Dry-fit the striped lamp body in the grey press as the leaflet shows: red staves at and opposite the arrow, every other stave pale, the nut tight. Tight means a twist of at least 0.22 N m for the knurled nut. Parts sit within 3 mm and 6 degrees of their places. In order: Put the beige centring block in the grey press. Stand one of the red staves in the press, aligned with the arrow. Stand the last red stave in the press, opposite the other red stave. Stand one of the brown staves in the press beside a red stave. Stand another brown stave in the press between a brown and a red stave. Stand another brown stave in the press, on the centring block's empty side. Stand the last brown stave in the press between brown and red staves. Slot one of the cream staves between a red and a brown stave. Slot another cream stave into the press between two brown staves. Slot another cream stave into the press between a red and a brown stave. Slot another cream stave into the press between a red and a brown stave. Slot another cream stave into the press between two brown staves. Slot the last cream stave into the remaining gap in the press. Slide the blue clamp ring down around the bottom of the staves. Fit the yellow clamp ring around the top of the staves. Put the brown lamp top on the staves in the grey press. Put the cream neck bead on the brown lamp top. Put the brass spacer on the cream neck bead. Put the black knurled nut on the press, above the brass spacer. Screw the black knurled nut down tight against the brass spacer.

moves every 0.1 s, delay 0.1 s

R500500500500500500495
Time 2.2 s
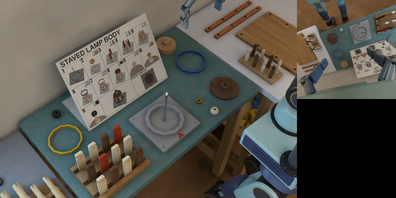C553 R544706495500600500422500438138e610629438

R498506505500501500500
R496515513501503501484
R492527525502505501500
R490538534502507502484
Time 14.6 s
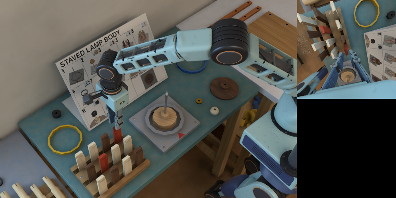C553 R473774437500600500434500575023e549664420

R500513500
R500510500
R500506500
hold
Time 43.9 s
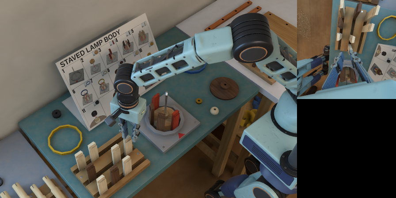C553 R483771416501600500413500550024e558656410

R473505447500525501500
R478504458499521501500
R485502472499514501500
R492501487499507501500
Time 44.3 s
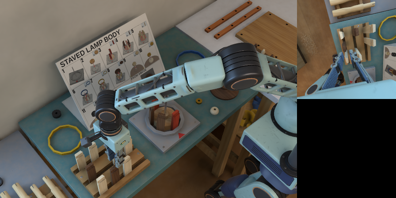C553 R474772399501600500431500572024e554665401

hold
R500500500
R500499500500500500500
hold
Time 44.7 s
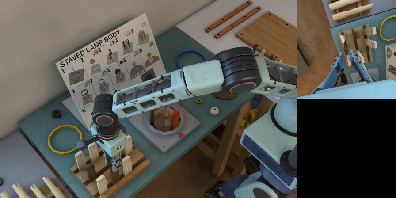C553 R473773396500600500433500575024e553667400

hold
R500505501
R500509501
R500512500
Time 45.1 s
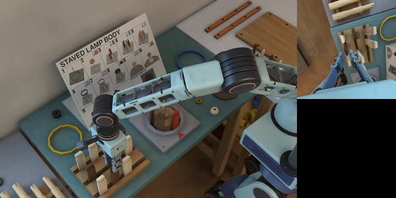C553 R473774397500600500433500575024e552667399

R500512500
R500510500
R500506500
R500503500
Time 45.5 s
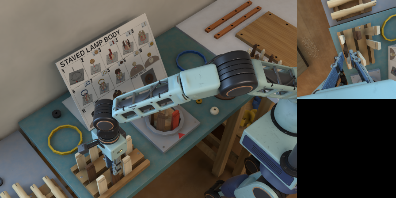C553 R473778397500600500433500575024e551669399

hold
hold
R500500500500500500476
hold
hold
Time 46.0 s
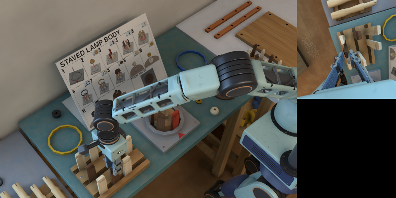C553 R473779397500600500433500575022e551669399

hold
hold
hold
hold
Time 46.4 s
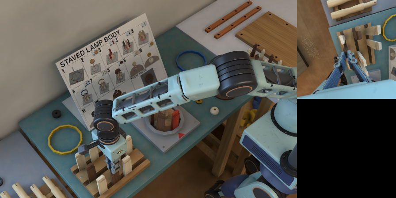C553 R473779397500600500433500575009e551669399

hold
R500488500
R500474500500497500500
R500458500500489500500
R501448502500481500500
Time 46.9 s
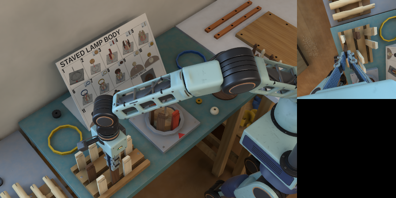C553 R473771396500600500431500572009e552667400

R504447507500477500500
R508454514500478499500
R511465526500479499500
R514477539500478499500
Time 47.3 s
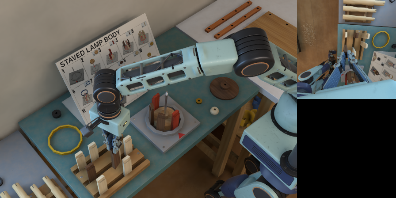C553 R476748403500600500409500542009e560655407

R514488549500477500500
R512495557500475500500
R513499558500475499500
R515499558501475499500
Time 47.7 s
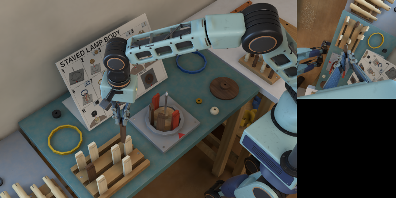C553 R482745427500600499400500506009e565648420

R522498555501474500500
R528498553500474500500
R534499550500474500500
R537499546501474500500e523486515
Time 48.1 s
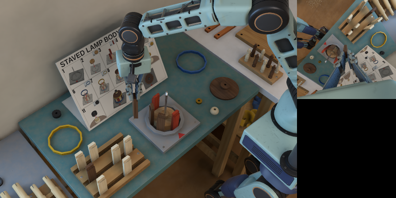C553 R491745447499600499404499472009e570644428

R541498543501475499500
R543498542501475499500
R543502540500475499500
R541507536500476499500
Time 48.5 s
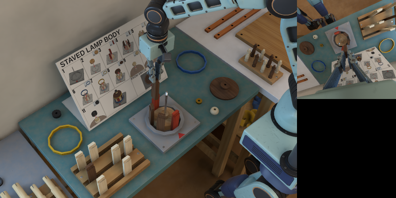C553 R512745469499600499424499434009e584636437

R532519528501478499500
R524531519501479500500
R513543510501478500500
R505548505501478500500
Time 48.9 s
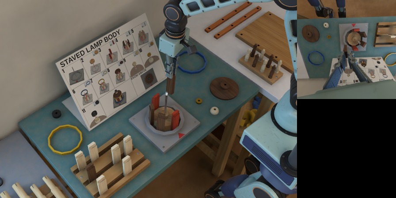C553 R522755477499600500447499416009e586636440

R502542502500482500500
R501531500500487500500
R500515499
R500504500500498500500
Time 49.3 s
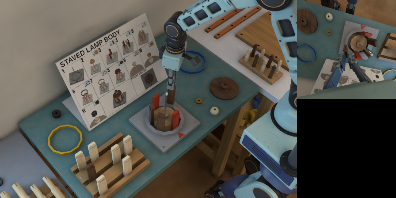C553 R523771478500600500468500405009e578640445

hold
hold
R498500495
R496500490500499500500
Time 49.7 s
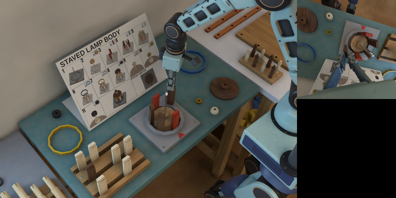C553 R523771477500600499469499405009e578641446

R496501488
R497502490
R498504494
R499506498
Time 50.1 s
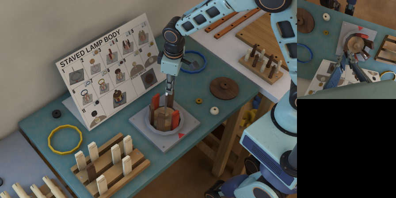C553 R521772473500600500470500405009e577641444

R500508500
R501509500
R501508500
R500507501
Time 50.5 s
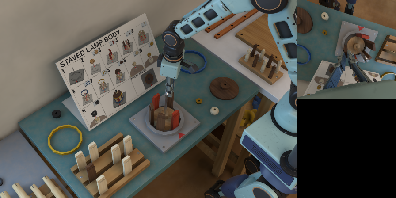C553 R522775473500600500470500405009e575642445

hold
R500501500
hold
hold
R500501500500500500515
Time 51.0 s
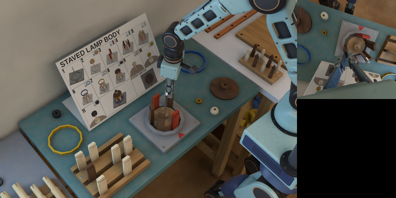C553 R521776473500600500470500405009e574642445

hold
hold
hold
hold
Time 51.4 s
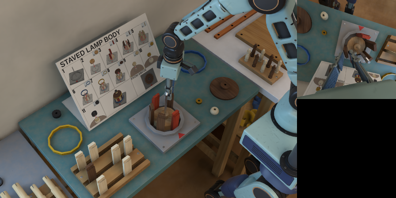C553 R521777473500600500470500405024e574643445

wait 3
R500488500
R500473500
R500456500
R500447500
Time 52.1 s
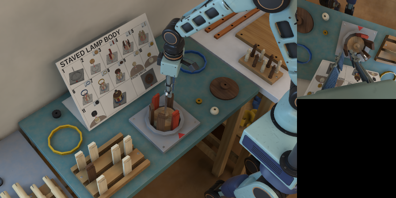C553 R522769473500600500470500405024e581638443

R500453500
R500467500
R499483500
hold
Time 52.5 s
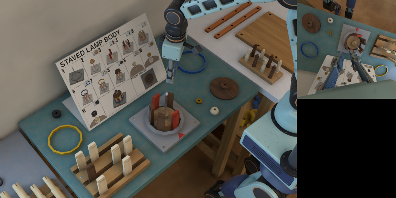C553 R522752473499600500470500405024e588635440

hold
hold
B500501500
B499504500
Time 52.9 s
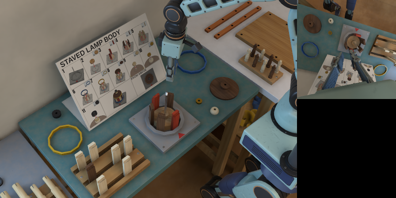C553 R521751473500600500470499405024e589635440

B498508500
B497512500
B497516500
B496519500
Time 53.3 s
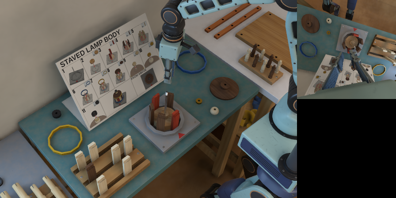C553 R519751470500600499470499405024e587635438

B495523500
B494526500
B494528500
B493531500
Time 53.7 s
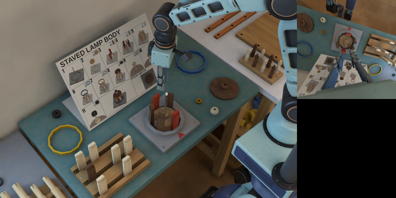C553 R512751462500600499470499405024e580635430

B493534500
B492535500
B492537500
B492538500
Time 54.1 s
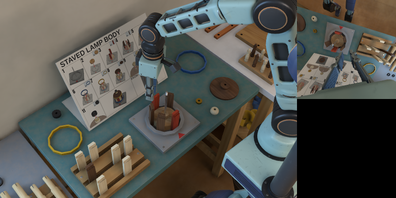C553 R502751450500600499470499405024e571635419

B492538500
B491538500
B492537500
B492536500
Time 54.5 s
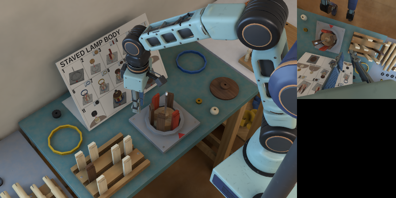C553 R492751437500600500470499405024e560635405

B492535500
B493534500
B493532500
B493529500
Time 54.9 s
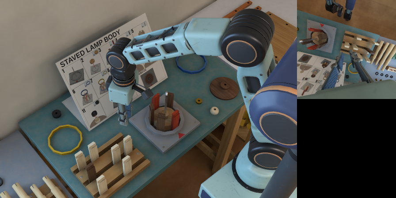C553 R482751425500600500470500405024e550635393

B494526500
B495523500
B496520500
B497517500
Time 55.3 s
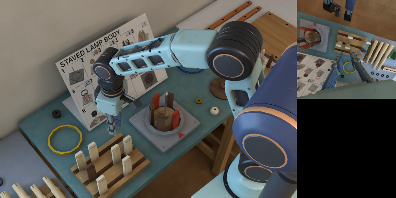C553 R475751416500600500470500405024e543635384

B497513500
B498508500
B499504500
hold
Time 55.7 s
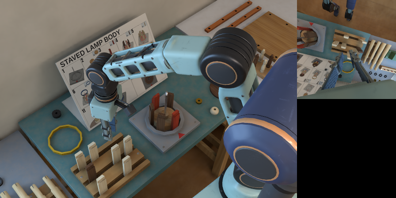C553 R471751412500600500470500405024e539635379

hold
hold
R498503498500507500500
R495506496500516500500
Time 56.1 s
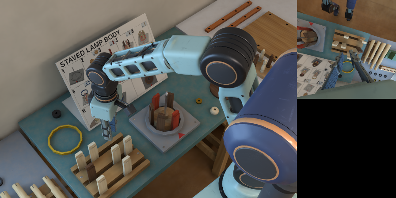C553 R471751412500600500469499405024e539635379

R491510494500526500500
R489512493500535500500
R488514492500540500500
R488515491500540500500
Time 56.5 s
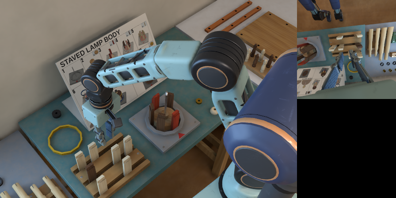C553 R467756409500600500426500433024e532637377

R487515490500541500500
R488514491500541500500
R488514491500541500500
R487515491500541500500
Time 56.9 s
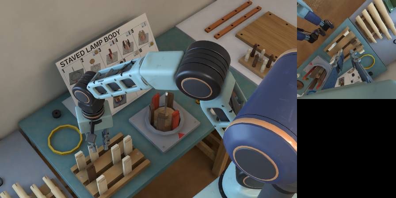C553 R461763405501600500401501489024e525641374

R487515491500541501500
R488514491500541501500
R488514491500540500500e483512484
R488514492500538500500
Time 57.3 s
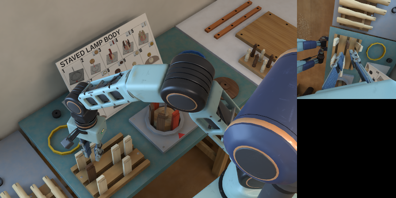C553 R457768401500600499410501543024e519644370

R490511493500530500500
R494507496500521501500
R497503498500510501500
hold
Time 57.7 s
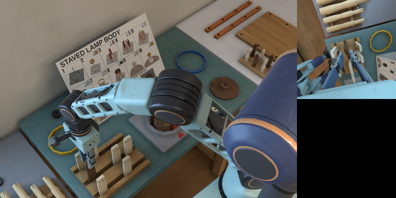C553 R453772399500600499434501575024e513649365

hold
hold
R500505500
R500509500
R500512500
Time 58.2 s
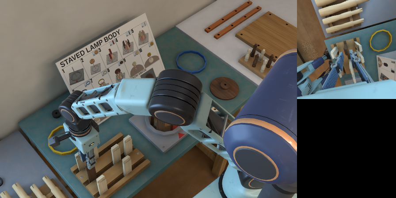C553 R453773399500600499433500575024e513649365

R501513500
R500510500
R500506500
hold
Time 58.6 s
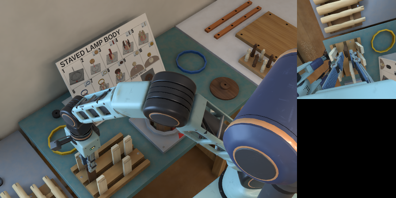C553 R453778399500600499433500575024e510651365

hold
hold
R500500500501500500476
hold
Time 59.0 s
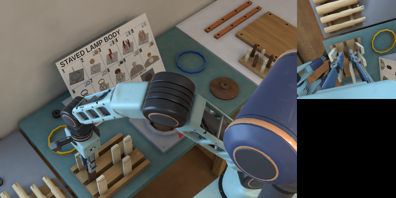C553 R453779399500600500433500575023e510651365

hold
hold
hold
hold
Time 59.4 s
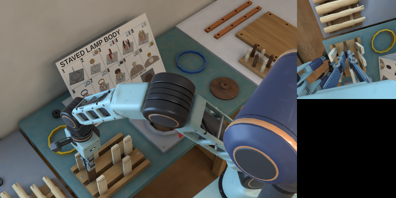C553 R453779399500600500433500575009e510651365

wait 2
R500489500500499500500
R501475501500498500500
R505460504500495500500
R510452508499491500500
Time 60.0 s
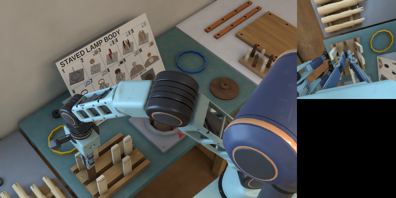C553 R453771399500600500432499573009e516647365

R519450515499489499500
R528455522500488499500
R535461527500488499500
R539467530500488499500
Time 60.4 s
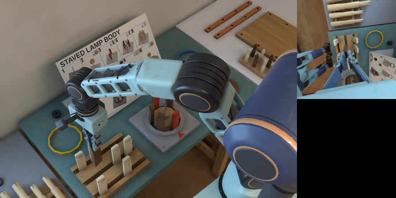C553 R463751406499600500420499560009e532637369

R542473533500488499500
R543477535500488499500
R545480536500488499500
R546483537500488499500
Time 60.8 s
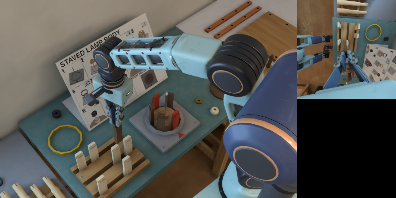C553 R478740419499600499412499547009e543633373

R545487537501488499500
R546489537501488499500
R547493538500488499500
R547497539500488500500
